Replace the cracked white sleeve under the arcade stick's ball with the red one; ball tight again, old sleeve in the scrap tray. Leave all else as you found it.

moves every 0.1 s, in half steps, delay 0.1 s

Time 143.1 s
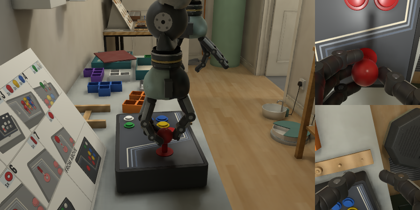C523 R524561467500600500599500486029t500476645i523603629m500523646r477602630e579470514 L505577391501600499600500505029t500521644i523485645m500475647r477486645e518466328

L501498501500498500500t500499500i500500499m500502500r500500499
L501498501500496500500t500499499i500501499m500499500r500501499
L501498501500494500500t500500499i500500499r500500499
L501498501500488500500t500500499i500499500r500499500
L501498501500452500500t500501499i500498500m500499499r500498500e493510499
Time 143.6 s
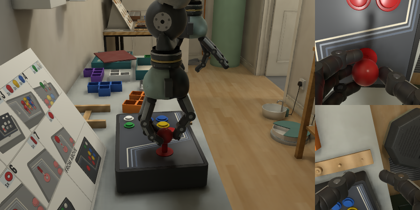C523 R524561467500600500599500486029t500476645i523603629m500523646r477602630e579470514 L505577391501600500599499511032t500523645i523485645m500473648r477485645e518466328

L501498501500412500500t500503500i500496501m500497500r500496501
L500498500500394500500t500507500i500490501m500493499r500490501
L501498501500390500500t500511500i500487501m500491499r500487501e493514496
L501498501500390500500t500508500i500488501m500495499r500488501
L501500501500390500500m500499500
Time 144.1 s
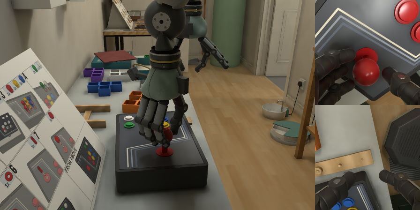C523 R524561467500600500599500486029t500476645i523603629m500523646r477602630e579470514 L504577392501600500550499586049t500532645i523473646m500465646r477473646e517470326

L501498501500392500500m500502500
L503498500500392500500m500503500e493514496
L503498500500392500500r500499500
L503498500500390500500
L500498500499392501500e494510500
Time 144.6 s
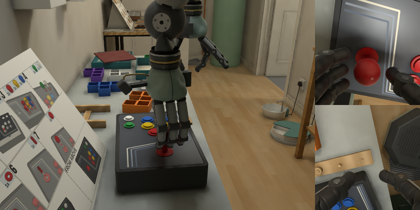C523 R524561467500600500599500486029t500476645i523603629m500523646r477602630e579469514 L504577392501600501452500587048t500533644i523469646m500468646r477469646e516472325

L500498500500392500500
L503498500500392500500
L503498500500392500500
L503498500500392500500e494512500
L503498500500392500500t500499500i500501500m500501500r500501500
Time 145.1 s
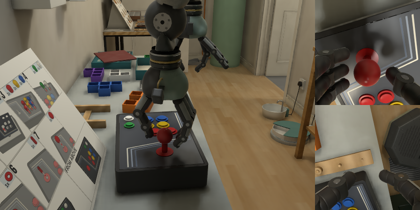C523 R524561468500600500599500486029t500476645i523603629m500523646r477602630e579470514 L504577391500600501400500505048t500533644i523469646m500468646r477469646e515475324

L503498500500390500500t500495500i500505500m500505500r500505500
L503498500500392500500t500492500i500508500m500508500r500508500e493508502
L503498500500392500500t500489500i500511500m500511500r500511500
L503500500500398500500t500489500i500512500m500512500r500511500
L501498499500438500500t500489500i500506500m500507500r500510500
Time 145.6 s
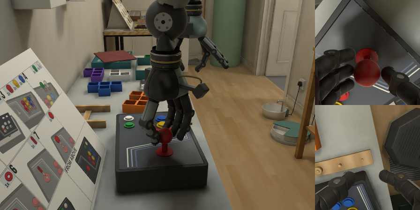C523 R524561467500600500599500486029t500476645i523603629m500523646r477602630e579470514 L504577391499600500443500418031t500525645i523480646m500476647r477479646e514476324

L500498497500490500500t500494498i500501499m500504498r500501499
L500498497500544500500t500483493i500505497m500511496r500504497e500504497
L500498500500586500500t500474486i500511495m500519493r500509495
L500498503500606500500m500520493r500510496
L501498504499608501500t500473487i500511497m500525492r500511497e499494507
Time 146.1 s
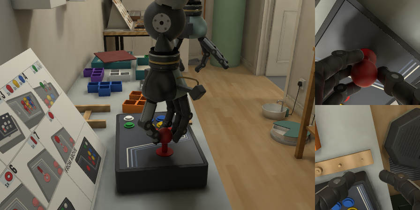C523 R524561467500600500599500486029t500476645i523603629m500523646r477602630e579470514 L503578391500600500419500442028t500519643i523488643m500474647r477488643e515476323

L504496507499608501500i500506499m500528491
L506496506500608500500i500503500m500528490
L506496506500608500500t500474487i500500501m500529490
L507496504500608503500e500492508
L507496504500608503500e499496507
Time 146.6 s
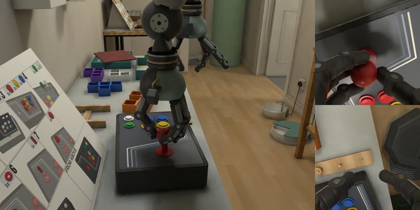C523 R524561468500600500599500486029t500476645i523603629m500523646r477602630e580470514 L503578392500600501412500547027t500519643i523493643m500474647r477490643e515474325

L509496503500610500500e500494508
L509496503500608500500e502490510
L509496503500608500500e502488510
L508496500500608503500e503490508
L508496500501608501500
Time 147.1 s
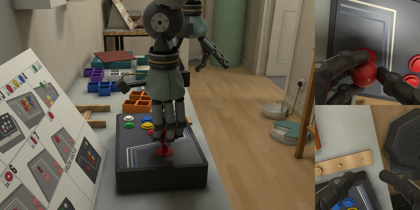C523 R524561468500600500599500486029t500476645i523603629m500523646r477602630e579470514 L504578393501600500483500599027t500518643i523493643m500474647r477490643e516472326

L508496500500608500500
L508498497500608500500e502492507
L507498496500598500500t500474487i500505498m500532488r500503499e501496504
L503498494500586500500t500475488i500507497m500534487r500499501e503494506
L504498493499578501500
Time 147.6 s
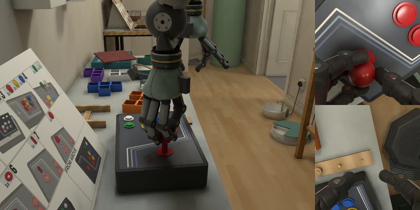C523 R524561468500600499599500486029t500476645i523603629m500523646r477602630e579470514 L505577393501600500575499566027t500516643i523496642m500472648r477498641e517469328

L503498494500570503500i500503499m500535486r500494503
L500500494500564500500i500499500
L499500496500558500500e500500503
L500500494499552501500t500478489i500499500
L499500496499540501500
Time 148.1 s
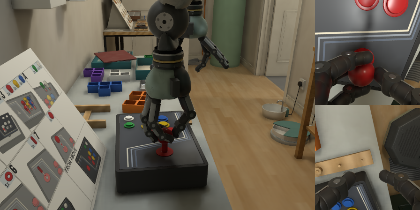C523 R524561468500600499599500486029t500476645i523603629m500523646r477602630e579470514 L506577392501600500599499517027t500516643i523496641m500471648r477497641e518467328

L499500499500524500500t500478490i500502499
hold
hold
L497500500499500501500t500482492m500523493r500498501
L496500499499498501500t500494498i500500501m500510498r500499500
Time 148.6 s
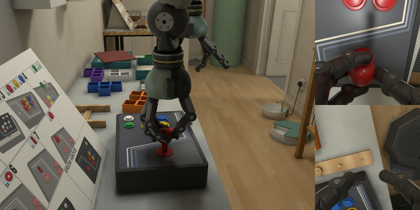C523 R524561467500600500599500486029t500476645i523603629m500523646r477602630e579470513 L506577392501600499600499507027t500516643i523497641m500471648r477496642e518466329

L496500499501496501500t500501500i500499500m500499500
L494500500501496501500i500498500
L494500500499496501500t500500499m500499500r500498500
L496498499499496501500i500497501m500499500r500497501
L497486500t500501499i500495501m500497500r500494501
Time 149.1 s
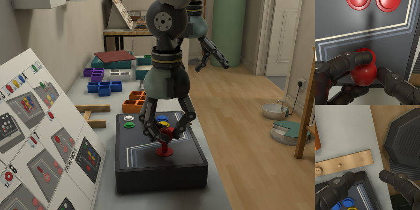C523 R524561468500600500599500486029t500476645i523603629m500523646r477602630e579470514 L505577392501600499599499511032t500520643i523496641m500470648r477496641e518466329

L500470500t500506500i500485503m500495499r500485503
L503450497t500512501i500476504m500493499r500478504
L510434493500496500500t500515502i500476504m500492499r500475504e526482478
L514420483500486500500t500515502i500480503m500490499r500479503
L516412471500476500500i500487501r500486501
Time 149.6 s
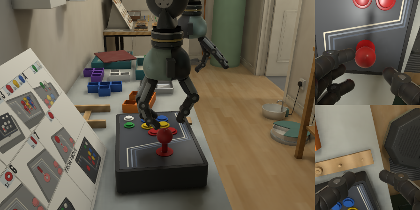C523 R524561468500600500599500486029t500476645i523603629m500523646r477602630e579470514 L506563390501600500599499516055t500533645i523470646m500461647r477470646e525462322

L519420463500470500500t500506500m500496499
L519430460500468500500i500496500m500500499
L516444466499470499500m500502500
L514460474499472499500m500503500e536480485
L508478486499482499500
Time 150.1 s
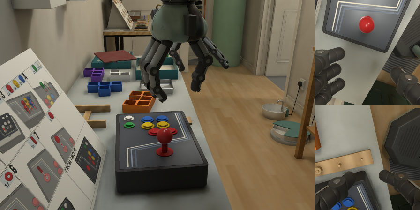C523 R524561467500600500599500486029t500476645i523603629m500523646r477602630e579470514 L510547381501600501592499539063t500539645i523463646m500458646r477463646e535460312

Lm500503500
hold
Li500499500
hold
hold
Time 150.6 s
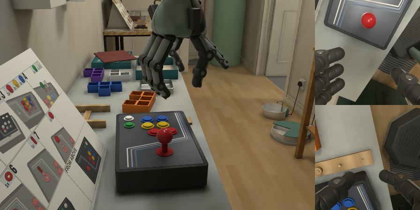C523 R524561467500600500599500486029t500476645i523603629m500523646r477602630e579470514 L510545380501600500590499544060t500539645i523462646m500461646r477462646e539458311

hold
hold
hold
hold
hold
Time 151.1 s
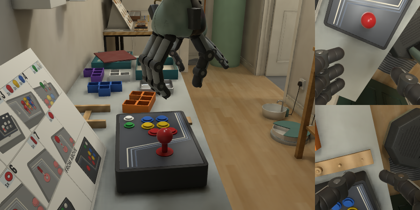C523 R524561467500600500599500486029t500476645i523603629m500523646r477602630e579470514 L510545380501600500590499544060t500539645i523462646m500461646r477462646e539458311

hold
hold
hold
hold
hold
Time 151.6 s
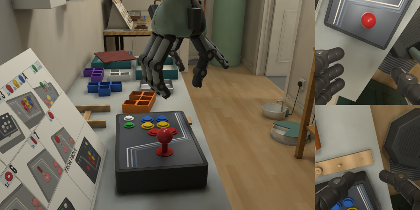C523 R524561467500600500599500486029t500476645i523603629m500523646r477602630e579470514 L510545380501600500590499544060t500539645i523462646m500461646r477462646e539458311

done
